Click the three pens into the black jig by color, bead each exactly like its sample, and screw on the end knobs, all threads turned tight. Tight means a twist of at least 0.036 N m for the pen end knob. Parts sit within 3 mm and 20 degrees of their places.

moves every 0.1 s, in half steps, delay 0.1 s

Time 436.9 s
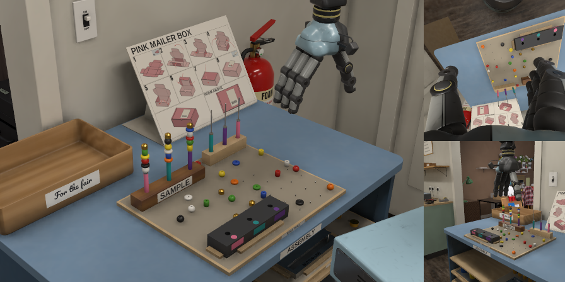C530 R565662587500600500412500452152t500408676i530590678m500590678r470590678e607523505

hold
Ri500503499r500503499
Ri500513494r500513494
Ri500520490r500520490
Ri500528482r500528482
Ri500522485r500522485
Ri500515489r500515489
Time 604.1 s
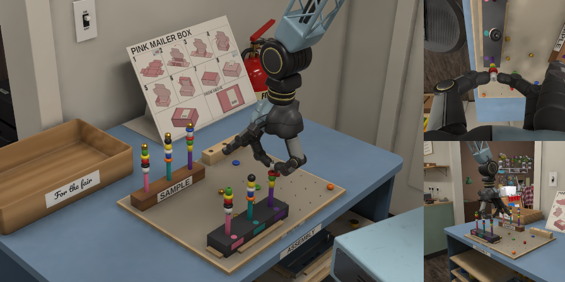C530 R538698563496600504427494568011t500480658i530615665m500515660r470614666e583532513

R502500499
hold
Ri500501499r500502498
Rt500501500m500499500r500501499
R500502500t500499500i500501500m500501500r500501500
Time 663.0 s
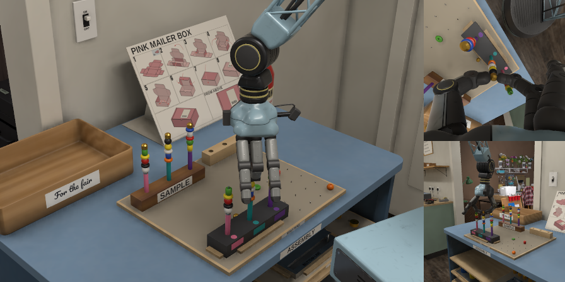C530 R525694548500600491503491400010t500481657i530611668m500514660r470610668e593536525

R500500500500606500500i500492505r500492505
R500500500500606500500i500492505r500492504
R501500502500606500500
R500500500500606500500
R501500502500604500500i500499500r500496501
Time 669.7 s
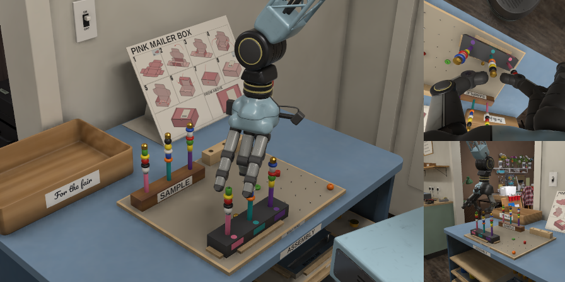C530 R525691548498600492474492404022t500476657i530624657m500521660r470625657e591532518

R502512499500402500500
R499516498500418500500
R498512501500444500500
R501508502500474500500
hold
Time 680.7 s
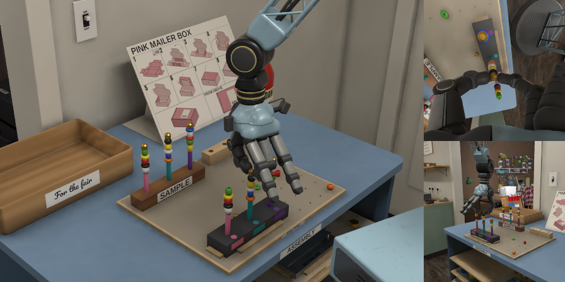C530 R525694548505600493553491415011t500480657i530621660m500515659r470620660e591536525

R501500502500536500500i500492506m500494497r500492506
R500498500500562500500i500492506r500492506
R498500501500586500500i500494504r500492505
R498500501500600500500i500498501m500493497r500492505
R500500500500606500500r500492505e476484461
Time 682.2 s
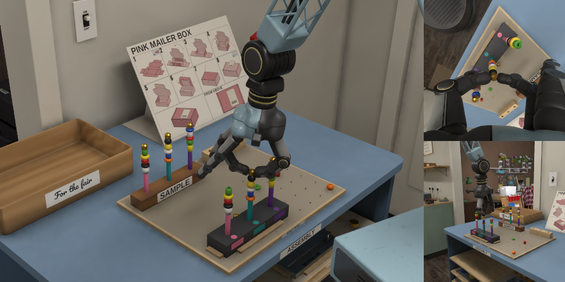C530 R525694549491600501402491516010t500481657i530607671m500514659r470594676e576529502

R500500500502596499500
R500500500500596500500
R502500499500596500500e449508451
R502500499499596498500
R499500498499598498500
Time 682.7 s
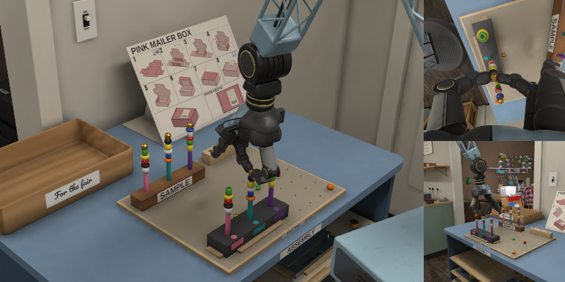C530 R525694549496600507456492590010t500481657i530607671m500514659r470594676e565529490

R500502500502598499500
R501500502502598499500
R502500499500600500500
R500502500500600500500
R502502499500602500500
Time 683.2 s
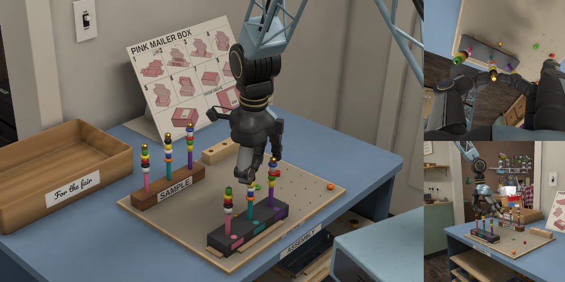C530 R526695549503600507543492590010t500481657i530607671m500514659r470594676e552533479

R499500498499604498500e440536456
R500500500499604498500
R500500500500604500500
R500500500502606499500
R500500500500606500500
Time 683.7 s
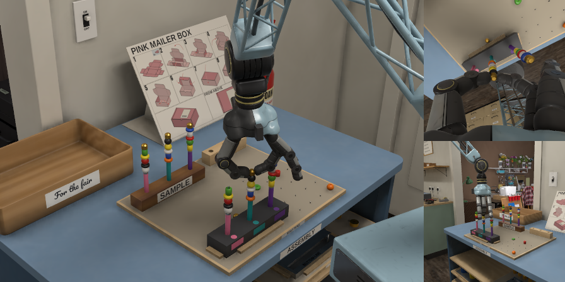C530 R526695548508600501598492518010t500481657i530607671m500514659r470594676e538542469

R499500498500600500500
R502500499500584500500e464532481
R500500500499560498500
R500500500500530500500
hold
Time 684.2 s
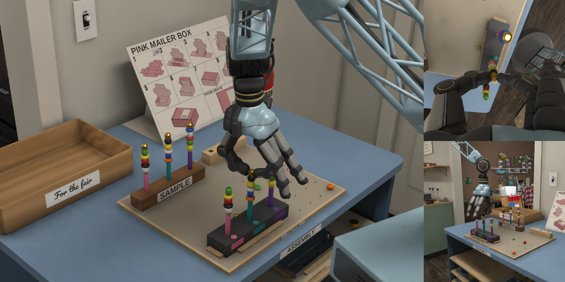C530 R526695548508600496586491450010t500481657i530607671m500514659r470594676e528550463

hold
hold
hold
hold
Rt500503499i500501500m500496498
R500498500t500501500m500499500
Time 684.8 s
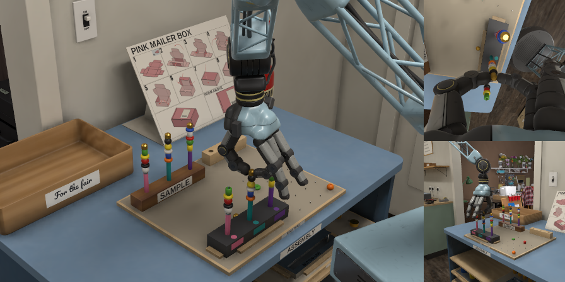C530 R526695548507600496584492447010t500481657i530607671m500514659r470594676e528550463

Rt500499500m500501500
R500498500500496500500
R500496500500474500500t500499499i500498501m500501499
R501490502500448500500t500499499i500498502
R503486501500422500500t500495500i500502499m500505500r500504498
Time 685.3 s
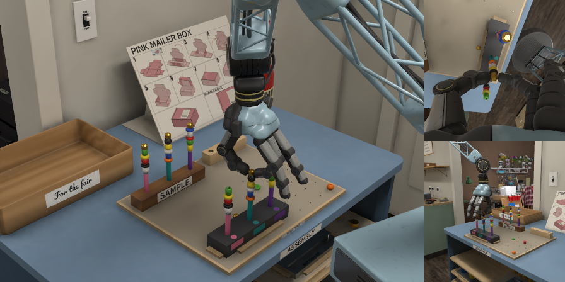C530 R526694548507600496586492449013t500480658i530607671m500516660r470594676e529549463

R503488501500404500500t500496500i500504498m500505500r500506498
R500494500500396500500i500511492r500517491
R500498500500394500500m500502500r500520489e542468522
R501500502502394499500i500506495r500519488
R500500500502394499500t500500501i500511491r500514490
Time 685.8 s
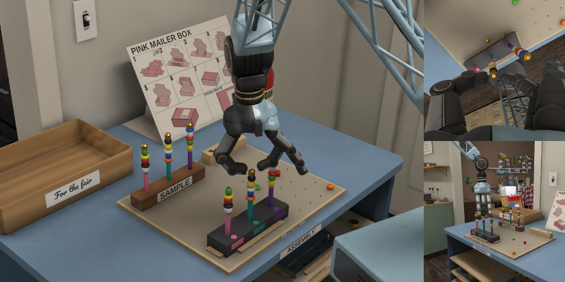C530 R526692548508600502597492525021t500476657i530611668m500521659r470605671e540540468

R500500500500396500500i500511491r500508493
R501500502500400500500r500505495
R501498502500400500500i500505496r500503497
R500498500500400500500i500503497r500505496
R500498500498402501500r500505496
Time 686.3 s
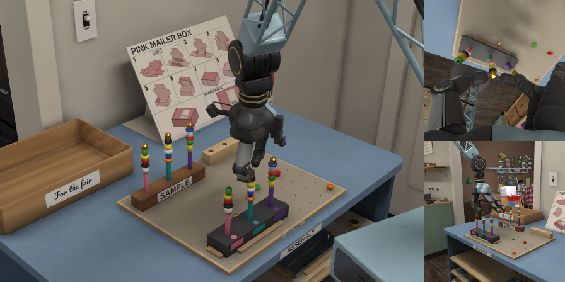C530 R525692549503600508528491596022t500476658i530623658m500521659r470620661e553532477

R500500500498404501500r500504496
R500500500500404500500r500501499
R500500500500404500500r500501499
R500498500498404501500r500503497
R501498502498406501500
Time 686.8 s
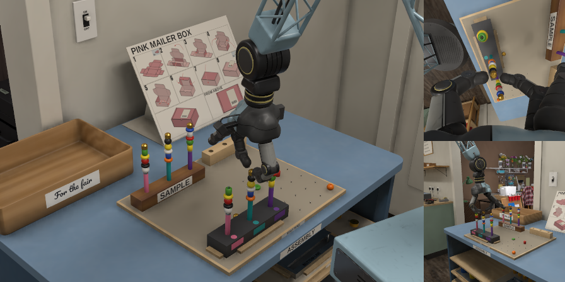C530 R525692549496600508444491582022t500476658i530625657m500521659r470622659e566528489

R501500502498408501500
R500500500500408500500e533500539
R500500500500406500500
R500500500498402501500
R500500500498400501500
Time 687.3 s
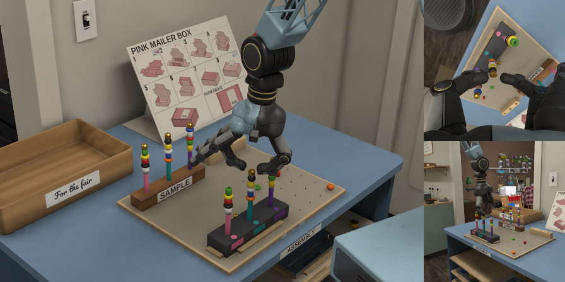C530 R525692549492600502402492521022t500476658i530625657m500521659r470622659e576527499

R502500499498400501500
R501500497498400501500e524510535
R500500500500398500500
R498500501500396500500
R502500499500396500500
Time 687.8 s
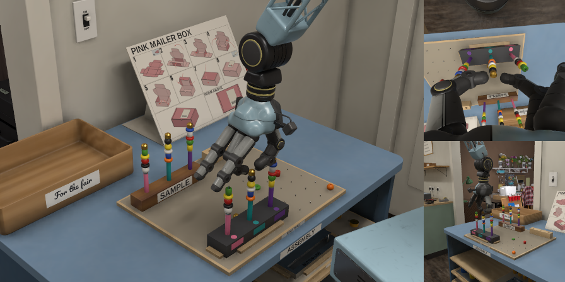C530 R525692548493600494424491436022t500476658i530625657m500521659r470622659e583530509

R503500501498394501500
R500502500498394501500
R500508500500396500500
R502514499500408500500
R500516500500424500500
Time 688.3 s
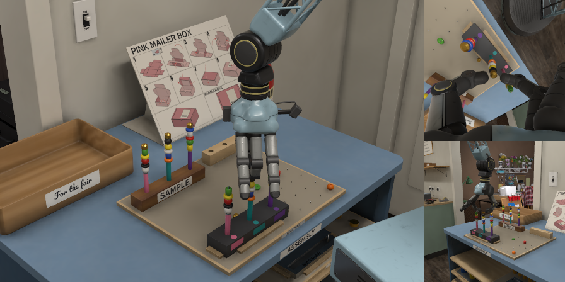C530 R525692548501600491508491401022t500476658i530625657m500521659r470622659e589533519

R500512500500452500500
R500504500500480500500
hold
hold
Rt500501500r500503498
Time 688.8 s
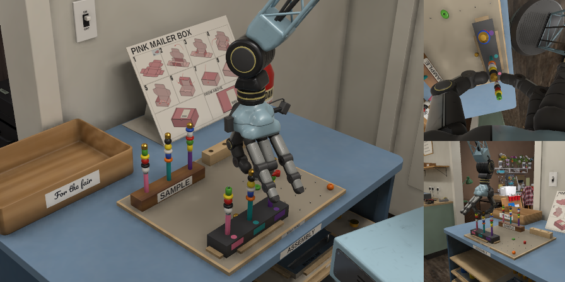C530 R526694548505600493553491416022t500476658i530625657m500521659r470622659e589536523

R499500498t500504500m500497501
R499500498t500505500m500496501
Rm500495500
Rt500504500m500495500
Rt500499500m500495500
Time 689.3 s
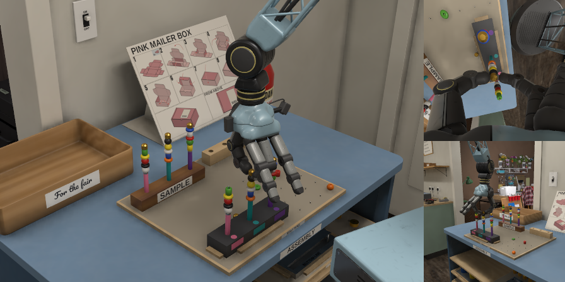C530 R525695548504600493553491415015t500480658i530625657m500518660r470624657e589536523

Rm500499500
Rt500501498i500498502m500496497r500498502
Rt500505497i500493506m500493496r500493506
Rt500507497m500491495
R500500500t500506497i500492506r500492506
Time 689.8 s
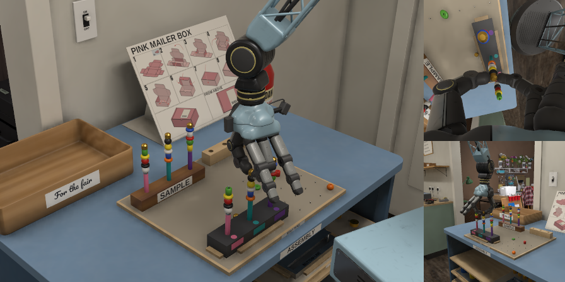C530 R525695548504600493552491415011t500481657i530621660m500515659r470621660e589536523

R500500500500518500500t500507497i500492506m500491495r500492506e491496492
R500500500500544500500i500492506r500492506
R500498500500572500500i500492505r500492505
R501498502500594500500i500492505m500490496r500492505
R500500500500604500500i500492505r500492505
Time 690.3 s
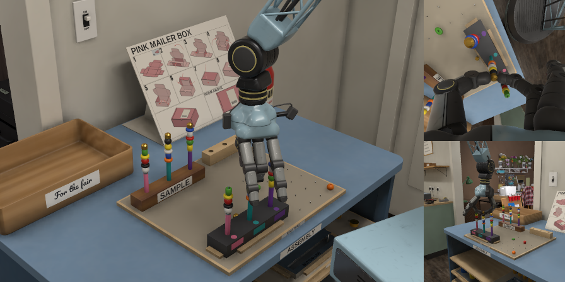C530 R525695548501600491518491402009t500482657i530609668m500515659r470609669e587535521

R499500498500606500500i500492505r500492505
R500500500500608500500i500492505m500490495r500492505
R500500500500608500500
R500500500500606500500
R500500500499606498500
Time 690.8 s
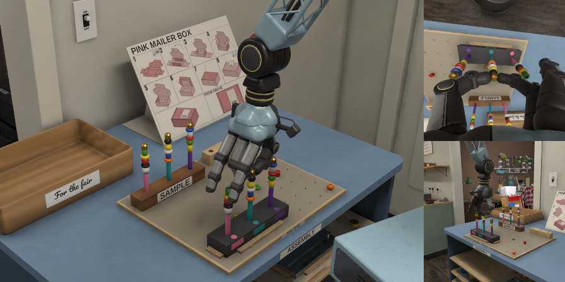C530 R525695548493600494429491430009t500482657i530599675m500514660r470599675e583531513

R500500500499606498500e462490453
R498500501502604499500
R500500500502600499500
R501500502502598499500
R501500502500598500500
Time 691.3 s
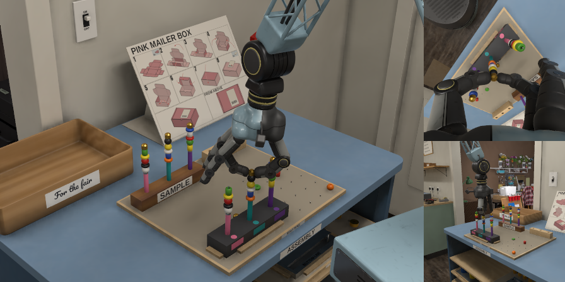C530 R525695549492600501402491516009t500482657i530598675m500514660r470598675e574529501

R500500500500598500500
R502500499500598500500
R500502500500596500500
R500502500502594499500
R500500500501584497500
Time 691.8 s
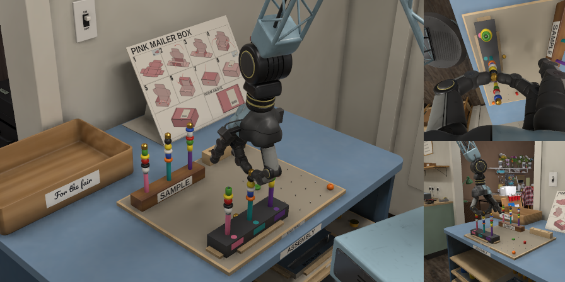C530 R525695549495600507449492586009t500482657i530598675m500514660r470598675e564529490

R500500500499568498500
R501500502500540500500
hold
hold
hold
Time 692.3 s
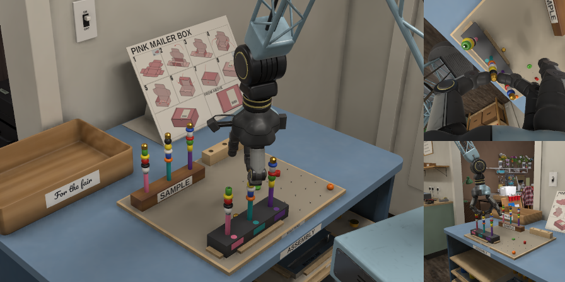C530 R525695549499600508488492599009t500482657i530598675m500514660r470598675e557531484

Rt500503499m500495498
R500498500t500500501m500499500
R500498500t500499500m500501500
R500494500500502500500
R500470500501508497500t500499499m500501499e501492469
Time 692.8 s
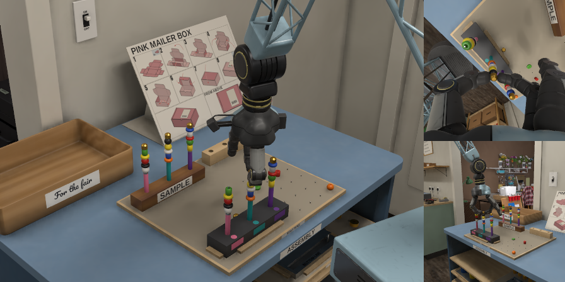C530 R525695549499600508488492599012t500480658i530598675m500516660r470598675e557531483

R498440501502518495500t500499499
R495420503501528490500t500495499i500502499m500505500r500502499
R493418508500536488500t500495500i500514492m500506500r500514492
R486474520500544484500i500519487r500516490e463520484
R479546532499550482500i500518488r500514491e421554535
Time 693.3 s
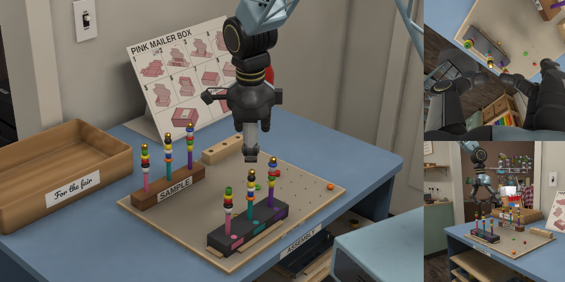C530 R524679550507599509509491599020t500476657i530606671m500520660r470605672e559528472

R476598539498554480500i500513489r500510492e402580574
R476610539496554481500i500509493r500511491e412586592
R484610528496550484500t500500501i500504496r500509492e433586600
R488612523496546489500i500505496r500507494e451584604
R491612517495540491500i500505496e454584588
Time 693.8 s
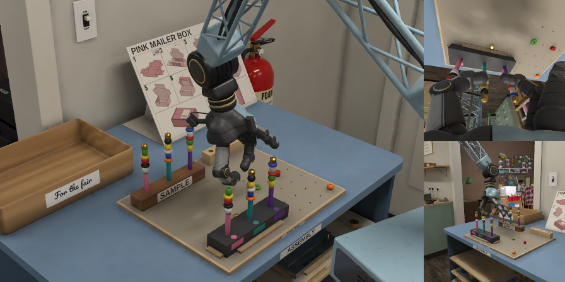C530 R519704558525597498551488585023t500475658i530621661m500522660r470622659e538547489

R496608509493536492500e451586567
R499588503495526496500i500503497e459574546
R500564500496518498500e474552531
R500532500499510498500e488526516
Re497508506
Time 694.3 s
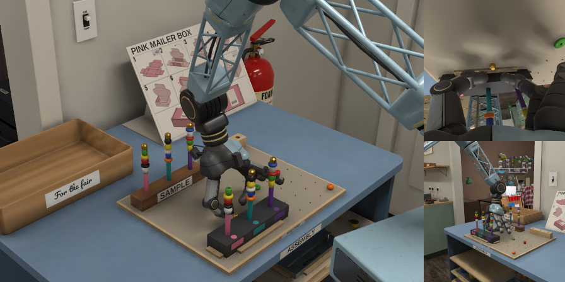C530 R519726560530595487570488570023t500475658i530625657m500522660r470624657e527567505

hold
hold
hold
hold
R502512499
R502524499
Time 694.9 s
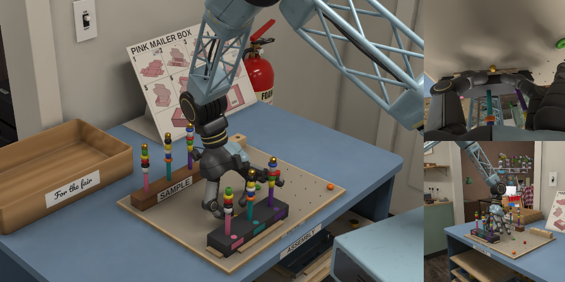C530 R519727560530595487571487569023t500475658i530625657m500522660r470624657e527568506

R503528501
R501522502
R500514500
hold
R500502500
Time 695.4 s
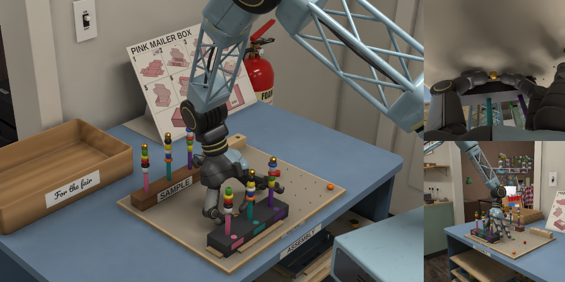C530 R519732560530595487571488570023t500476657i530625657m500522660r470624657e525571508

Rt500499501
Rt500501501m500499501
Rt500504501m500496501
hold
Rt500504500m500495500
R503502501t500504500m500494500
Rm500494500
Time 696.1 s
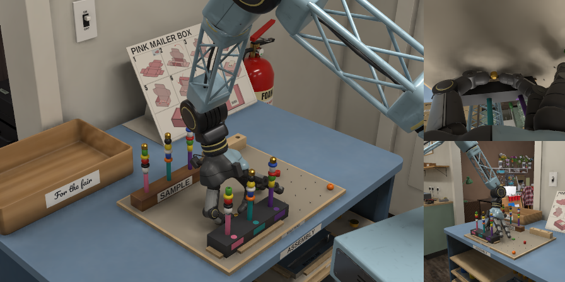C530 R519732560529595487571488570016t500479658i530625657m500518660r470624657e525571508

Rt500503500m500495500
Rt500499500m500499499
R502502499t500501499i500496503m500496497r500497503
Ri500493506r500493506
Rt500503499i500493506m500495498
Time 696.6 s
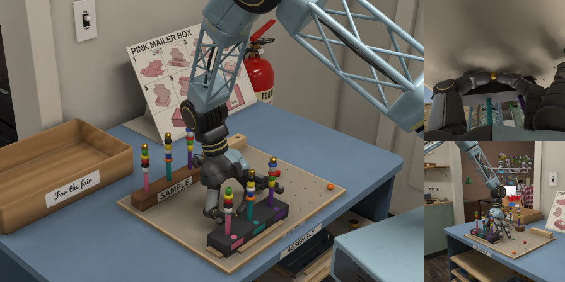C530 R519732560529595487571488570011t500480658i530625657m500514661r470624657e525571508

R502496499i500492506r500492506
R502492499i500492506r500492506
R500486500i500492506r500492506
R500480500t500502499i500492505m500498499r500492505
R500478500r500496503
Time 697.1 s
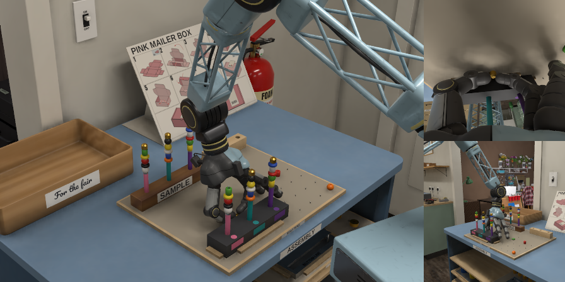C530 R519731560530595487571487569008t500481658i530613666m500512660r470613667e526570507

R500478500t500502499i500498501r500498501
R500486500i500502499r500501499
hold
hold
hold
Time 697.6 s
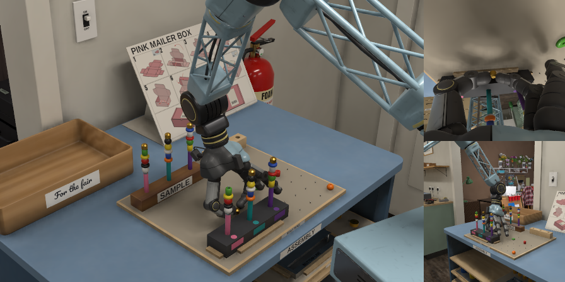C530 R519727560530595487571487569008t500481657i530609668m500512660r470609669e527567506

R490468503500474500500
R479434507500448500500
R472406507501430502500
R472402504500422500500
R476408498500418500500t500502499m500497499
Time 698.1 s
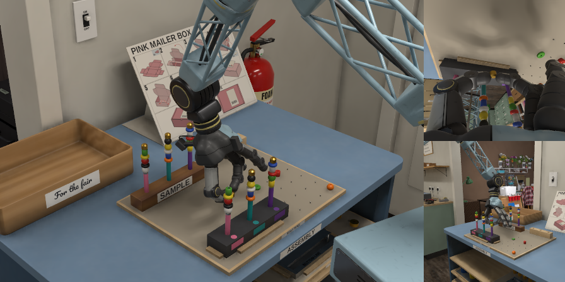C530 R515716561532595497547488588008t500481657i530610668m500512660r470609668e530560500

R480418486499416498500t500503499i500499501r500499501
R487430473500416500500i500497502m500496499r500497502
R494440465500418500500i500495503r500495503
R501450453502418499500t500503499m500495498r500494504
R503458448502418499500i500496502r500494503
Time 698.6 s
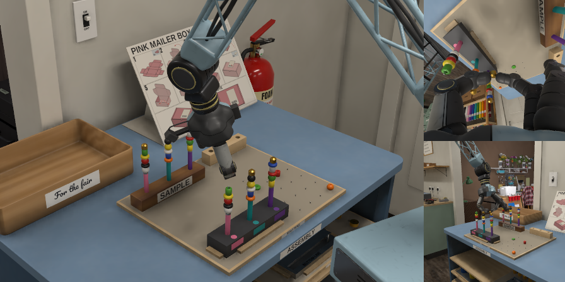C530 R511694556524595521467488594007t500482658i530606671m500512660r470606670e544541487

R505464444500418500500t500504498i500496502
R508470445499420498500i500496502r500497501
R508480445499420498500
R505492444500420500500
R505510451498428501500
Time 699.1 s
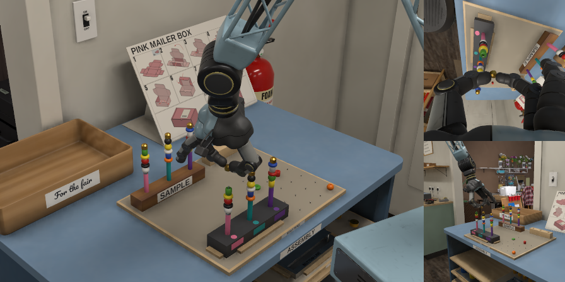C530 R511686542504595532412488546007t500482658i530602673m500512661r470601673e561528477

R505524460498442501500
R504522479498468501500
hold
R500500500500500500500
Rt500503498i500501500m500496498r500501500
